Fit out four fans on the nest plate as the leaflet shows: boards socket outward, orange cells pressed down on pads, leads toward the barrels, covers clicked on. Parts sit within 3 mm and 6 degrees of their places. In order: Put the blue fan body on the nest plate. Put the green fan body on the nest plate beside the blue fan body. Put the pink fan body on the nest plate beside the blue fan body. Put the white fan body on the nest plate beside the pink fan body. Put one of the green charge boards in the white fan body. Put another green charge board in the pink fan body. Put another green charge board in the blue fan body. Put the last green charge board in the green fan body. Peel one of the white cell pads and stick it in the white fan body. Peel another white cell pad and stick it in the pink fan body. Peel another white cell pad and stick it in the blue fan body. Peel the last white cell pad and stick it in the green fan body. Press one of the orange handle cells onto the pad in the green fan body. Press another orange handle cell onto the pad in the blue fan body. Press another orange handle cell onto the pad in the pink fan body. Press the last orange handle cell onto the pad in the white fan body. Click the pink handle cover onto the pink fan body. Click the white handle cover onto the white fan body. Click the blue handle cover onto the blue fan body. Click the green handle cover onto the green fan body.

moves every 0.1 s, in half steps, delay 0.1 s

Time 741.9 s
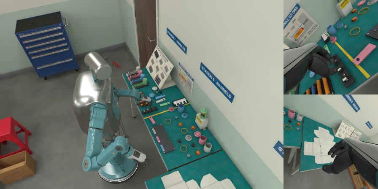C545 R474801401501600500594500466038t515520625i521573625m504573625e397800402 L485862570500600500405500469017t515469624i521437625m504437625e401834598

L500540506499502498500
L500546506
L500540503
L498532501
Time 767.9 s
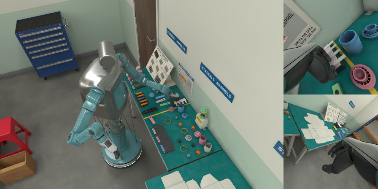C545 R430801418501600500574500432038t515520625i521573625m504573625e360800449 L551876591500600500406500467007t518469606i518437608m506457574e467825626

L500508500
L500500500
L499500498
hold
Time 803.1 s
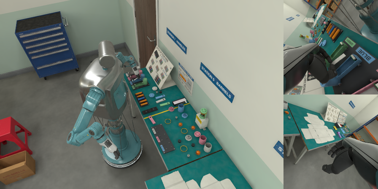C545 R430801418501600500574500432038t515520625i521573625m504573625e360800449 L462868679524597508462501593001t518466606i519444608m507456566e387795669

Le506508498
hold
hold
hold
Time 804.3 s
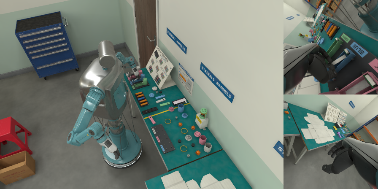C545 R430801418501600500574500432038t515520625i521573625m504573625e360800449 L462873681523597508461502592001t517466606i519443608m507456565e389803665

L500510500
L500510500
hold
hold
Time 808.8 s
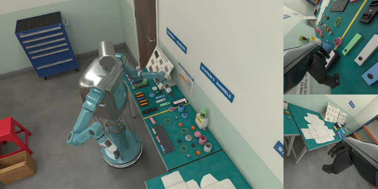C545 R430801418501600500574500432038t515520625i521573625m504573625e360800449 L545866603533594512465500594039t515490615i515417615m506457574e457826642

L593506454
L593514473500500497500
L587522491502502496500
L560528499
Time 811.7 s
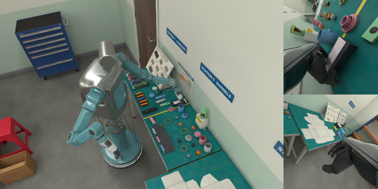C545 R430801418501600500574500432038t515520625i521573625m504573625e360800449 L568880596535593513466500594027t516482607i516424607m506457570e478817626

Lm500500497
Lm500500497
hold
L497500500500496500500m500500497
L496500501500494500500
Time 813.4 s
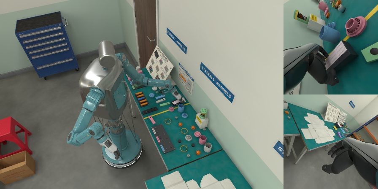C545 R430801418501600500574500432038t515520625i521573625m504573625e360800449 L563879598530592524437501577027t514480607i515421609m506455563e466825624

hold
Lt504492498i503517493
Lt504485496i504523490
Lt504482495i504525489
L489504499
L486504499t504482495
L483504496
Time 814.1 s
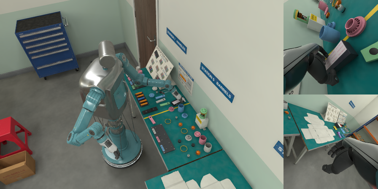C545 R430801418501600500574500432038t515520625i521573625m504573625e360800449 L563879598530592524436500577027t514480607i515421609m506455563e466825624

L482504494
L482504492
L482504492498500501500
hold
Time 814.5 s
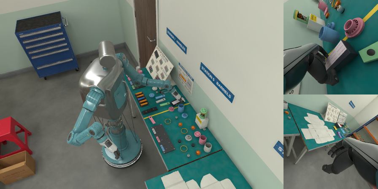C545 R431801418501600500574500432038t515520625i521573625m504573625e360800449 L561879598530592524436500577027t515480607i515421609m506455563e465826624

L486504493
hold
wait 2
L495502497t504480494i505526487
L499500498t503484496i504521491
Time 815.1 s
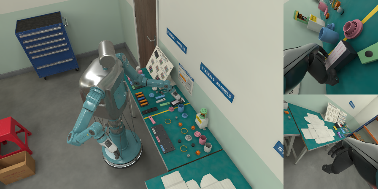C545 R430801418501600500574500432038t515520625i521573625m504573625e360800449 L561879598529593524436500577027t515480607i515421609m506455563e464826624

L500500500t501495499i501508498
Lt499500500i500499501
Lt499501500i499498502
Lt499501501i499497504
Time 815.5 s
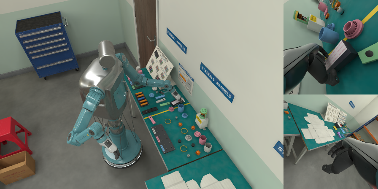C545 R430801418501600500574500432038t515520625i521573625m504573625e360800449 L561879598529593524436500577028t515481607i516421609m506455563e465826624

Lt500502502i500498505
Lt499506507i500496508m500500502
Lt500508508i500497505m500501506
Lt500506505i500499501m500502507
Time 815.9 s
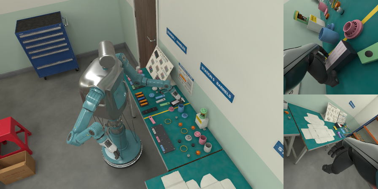C545 R430801418501600500574500432038t515520625i521573625m504573625e360800449 L561879598529593524436500577035t514486611i515416617m506456564e465826624

Lt501503502m500501507
L500498500m500500505
L500482500m500499504
L500468500500498500500t500498497i500502496
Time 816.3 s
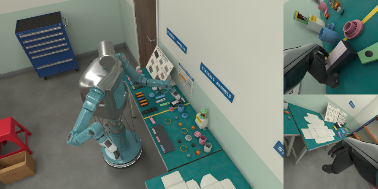C545 R430801418501600500574500432038t515520625i521573625m504573625e360800449 L561879597529593524436500577038t515490615i515416617m506457572e465826624

L501470502497486503500t501492491i501508491e500500500
L501482502495474507500t502489492i502511492e505500496
L506488500495466507500t502490494i502510495e508498491
L508490501492464507500t501491498i501509498e510496494
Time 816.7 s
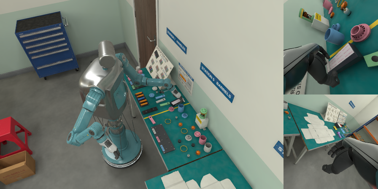C545 R430801418501600500574500432038t515520625i521573625m504573625e360800449 L561874598525594525429500570028t516483608i516424609m506456574e465826624

L510490502491462505500t501491500i500505500e513492500
L511492506491462505500t501493500i500505500e513492497
L511494506491462505500t501495500i501505500e515490495
L508498503491462505500t500501500i501505500e513492494
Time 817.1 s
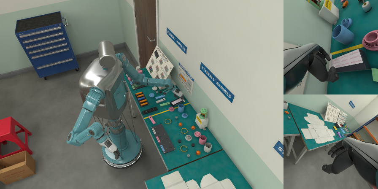C545 R430801418501600500574500432038t515520625i521573625m504573625e360800449 L563872599513596524411501545012t517471607i517433608m506456574e468824623

L508496503490462504500t500501500e515492495
L507498505490462504500t500499500e511494491
L508496506489462502500t500500499i500502499e511494488
L508498503490462501500t500495498i500506498m500500498e513492491
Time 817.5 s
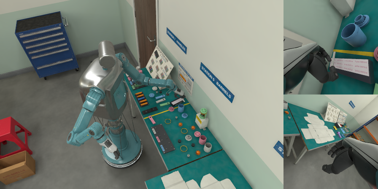C545 R430801418501600500574500432038t515520625i521573625m504573625e360800449 L564871599504598519402500518009t517471607i518437608m506456574e471823621

L508498506490462501500t500499499i500501499m500501500e515490495
L508498506490462501500t500496499i500503499m500500499e516488497
L508498506489462499500t500501501i499497501m500500501e513490491
L510500505490462498500t500501501e513492491
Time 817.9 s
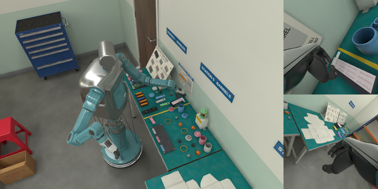C545 R430801418501600500574500432038t515520625i521573625m504573625e360800449 L565871600499599511401500490004t517468605i518440607m506457573e474821620

L510500505490462498500m500500501e515490493
L509500508490462498500e516488497
L509498508490464495500e516486497
L508500506492466497500e513488491
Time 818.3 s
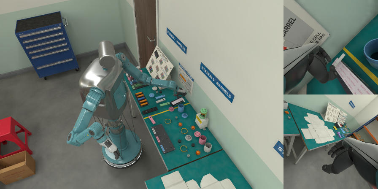C545 R430801418501600500574500432038t515520625i521573625m504573625e360800449 L567871601499600504406500466007t517469606i518437608m506457574e477819619

L505498503495478497500
hold
hold
hold
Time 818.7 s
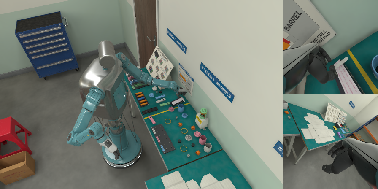C545 R430801418501600500574500432038t515520625i521573625m504573625e360800449 L568871602500600500413500451007t517469606i518437608m506457574e478818617

L500504500
L500508500
L500510500
L500512500
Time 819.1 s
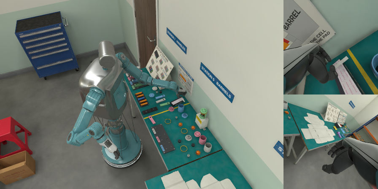C545 R430801418501600500574500432038t515520625i521573625m504573625e360800449 L568872602500600500413500451007t517469606i518437608m506457574e478818617

L500512500
L500512500
L499512498
L499510498
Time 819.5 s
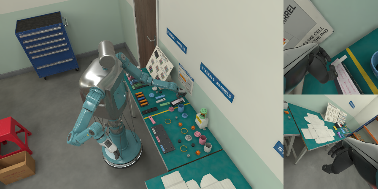C545 R430801418501600500574500432038t515520625i521573625m504573625e360800449 L568874602500600500413500451007t517469606i518437608m506457574e478818617

L500510500
L500512500
L500512500
L500512500
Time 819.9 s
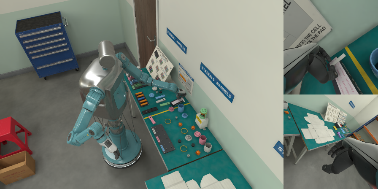C545 R430801418501600500574500432038t515520625i521573625m504573625e360800449 L568877602500600500413500451007t517469606i518437608m506457574e478817616

hold
L500500500i500499501
hold
hold
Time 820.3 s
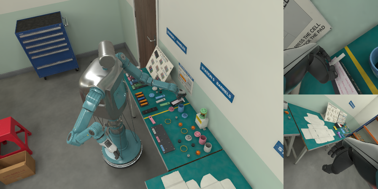C545 R430801418501600500574500432038t515520625i521573625m504573625e360800449 L568877602501600500413501451007t517469606i518437607m506457574e478817616

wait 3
Lt500497500i500502500
Lt500495500i500505500
hold
Li500505500
Lt500502500i500505500
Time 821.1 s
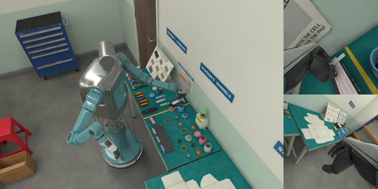C545 R430801418501600500574500432038t515520625i521573625m504573625e360800449 L568877602501600500413500451002t517466607i518441608m506457574e478817616

Li500505500
Li500505500
L499502498i501505500
Lt500498499i500501499
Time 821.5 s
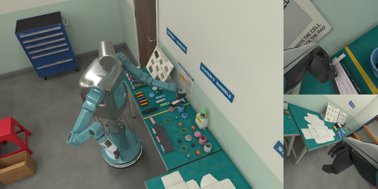C545 R430801418501600500574500432038t515520625i521573625m504573625e360800449 L569877602501600500413501451002t517468607i519445609m506457574e479817616

Lt501496498i501503497m500500497
hold
Li501505498m500500497
Lm500500497
Lm500500497
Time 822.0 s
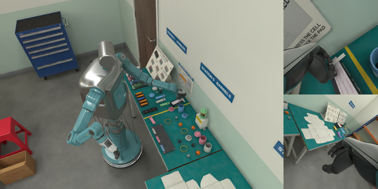C545 R430801418501600500574500432038t515520625i521573625m504573625e360800449 L568877602501600500413501451001t518466606i519444608m506457571e478817616

Lm500500497
hold
Lm500500497
L500502497
L500496497
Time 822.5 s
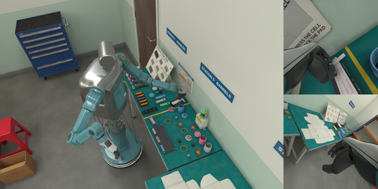C545 R430801418501600500574500432038t515520625i521573625m504573625e360800449 L568877602501600500413501451001t518466606i519444609m506457566e478817616

L500488497m500499498
L500482500
L497480503
L481478509501506502500
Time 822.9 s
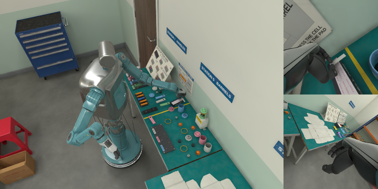C545 R430801418501600500574500432038t515520625i521573625m504573625e360800449 L568874602501600500413501451001t518466606i519444609m506456564e478818617

L462476514501512502500
L450482519503520503500
L446488520504528502500
L440494523504534502500
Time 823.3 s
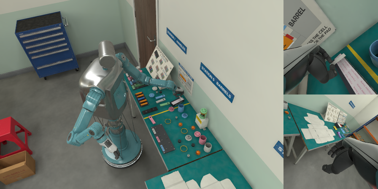C545 R430801418501600500574500432038t515520625i521573625m504573625e360800449 L560870605500600502408500461001t518466606i519444609m506456564e469824626

L433496524505536503500
L424496526505538503500
L417498529504538502500
L413498533506538500500e431490594
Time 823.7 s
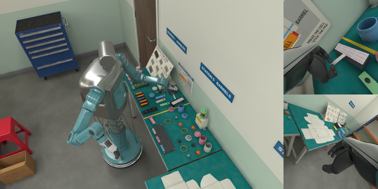C545 R430801418501600500574500432038t515520625i521573625m504573625e360800449 L547869609500600505401500484001t518466606i519444609m506456564e459826638

L410498536506538500500
L411500540506540500500t499498499i501505497
L413500543506540500500
L415498545506538500500
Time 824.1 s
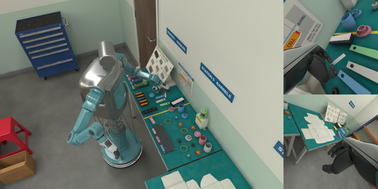C545 R430801418501600500574500432038t515520625i521573625m504573625e360800449 L526868618503599510401501516001t518466607i519444609m506456564e439820663

L417498548506538500500
L418498552504538499500
L420500554504538499500
L421500555504538499500
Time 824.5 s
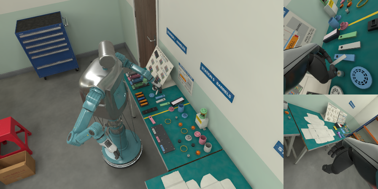C545 R430801418501600500574500432038t515520625i521573625m504573625e360800449 L510868627507599513408501540002t518466607i519444609m506456564e430807677

L425498557504538499500
L434498555504534499500
L441500551504530499500e478418527
L448502547503526500500e458452510
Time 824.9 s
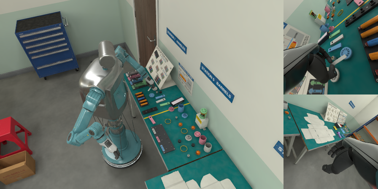C545 R430801418501600500574500432038t515520625i521573625m504573625e360800449 L494867639512598513423501564002t518467607i519444609m506456564e422785689

L457502542504522499500e433496489
L465500536503520497500e422518477
L467500532502520499500e430522474
L465500533502522499500e437518473
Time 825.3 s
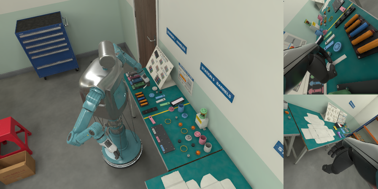C545 R430801418501600500574500432038t515520625i521573625m504573625e360800449 L484867648516598513436500577002t518467607i519444609m506456564e406781686

L457502539503530497500e440516470
L451502545503534495500e440514467
L451504545502532496500e449522465
L456508541502528496500e457530463
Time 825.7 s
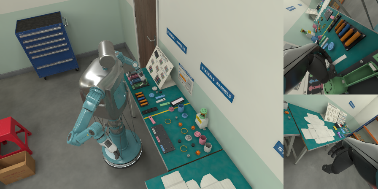C545 R430801418501600500574500432038t515520625i521573625m504573625e360800449 L475867657521597510454501589002t518467607i519444609m506456564e394785679

L466516534500518497500e470534465
L476520524502510499500e482528473
L486514512e493516485
Le499506496
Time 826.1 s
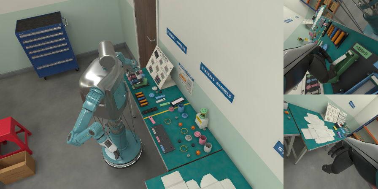C545 R430801418501600500574500432038t515520625i521573625m504573625e360800449 L468870663524597508465501594002t518467607i519444609m506456564e389791673

hold
hold
hold
L503504500500496500500e499510493
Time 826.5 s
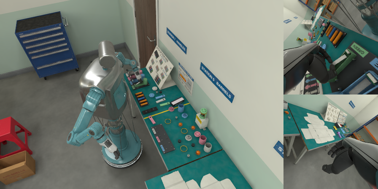C545 R430801418501600500574500432038t515520625i521573625m504573625e360800449 L468870663524597508465501594002t518467607i519444609m506456564e389791673

L503508500498494501500e497518487
L502510499e498520486
L502510499e498520486
L500512500e498520486
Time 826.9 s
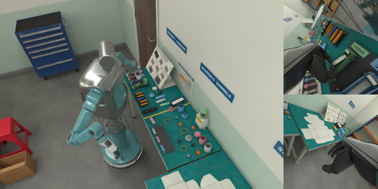C545 R430801418501600500574500432038t515520625i521573625m504573625e360800449 L468872663523597508462501593002t518467607i519444609m506456564e389795670

L501512502t499497498e501520486
L500512500e500520484
L500510500e500516487
L500506500e499508493
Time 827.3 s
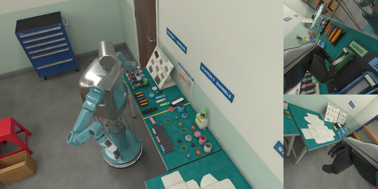C545 R430801418501600500574500432038t515520625i521573625m504573625e360800449 L469875663523597508462501593001t517466607i519444609m506456564e389799667

hold
hold
hold
L498498501500498500500
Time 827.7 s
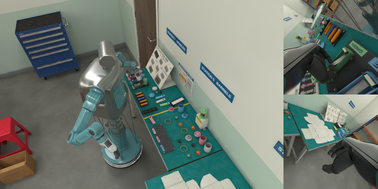C545 R430801418501600500574500432038t515520625i521573625m504573625e360800449 L469875663523597508462501593001t517466607i519444609m506456564e389800667

L497492500500494500500e489502491
L499488498502492499500e487506485
L499492498502494499500e490508485
L498502501500496500500e495512485
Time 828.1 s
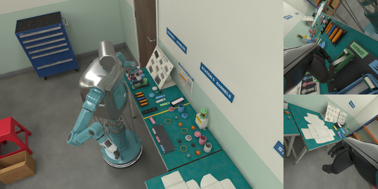C545 R430801418501600500574500432038t515520625i521573625m504573625e360800449 L468873663523597510459501591001t517466607i519444609m506456564e387800665

L500508500e500514487
L500510500
L500508500
hold
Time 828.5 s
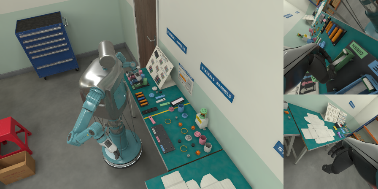C545 R430801418501600500574500432038t515520625i521573625m504573625e360800449 L468875663523597510458501591001t517466607i519444609m506456564e387802663

L500502500
hold
hold
Lt500498499i500502499
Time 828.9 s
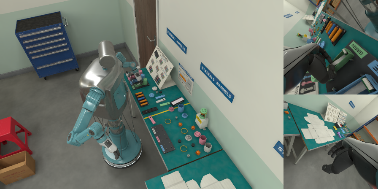C545 R430801418501600500574500432038t515520625i521573625m504573625e360800449 L468875663523597510458501591001t517466607i519445608m506456564e387803663

Lt500500499i500500501
Lt500501500i500499500
Lt500502500i500498500
Lt500503500i500497500
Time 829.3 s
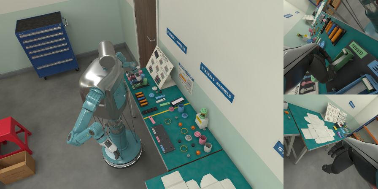C545 R430801418501600500574500432038t515520625i521573625m504573625e360800449 L468875663523597510458501591002t517467607i519444608m506456564e387803663

Lt500503500i500496500
Li499495501
Lt500499500
L500494500t500499500i499496501
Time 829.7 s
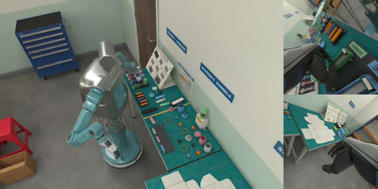C545 R430801418501600500574500432038t515520625i521573625m504573625e360800449 L468875663523597510458501591007t517470607i519440608m506456564e387803663

L500484500
L500476500i500498500m500501503e493494498
L500472500t501499500i500500499m500500506e492504488
L500478500m500500506e494510484
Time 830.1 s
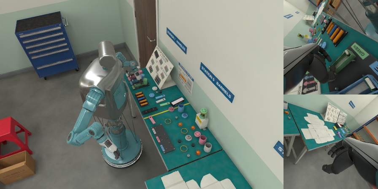C545 R430801418501600500574500432038t515520625i521573625m504573625e360800449 L468871663523597510458501591007t517469607i518437608m506456567e386802662

L500490500m500500506
Lm500500505
hold
Lm500500502
